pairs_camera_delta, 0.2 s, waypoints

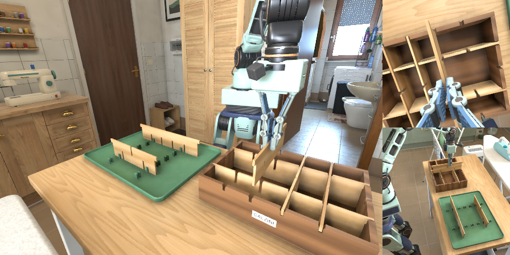R 190 31 455, 4 94 35, -79 -19 58, 4. Base. Camera 364, -4 -93 -36

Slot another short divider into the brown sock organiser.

position x=+1 y=+9 z=+4 grip=-4 | base forward=+0 left=+0 turn_left=+0.0
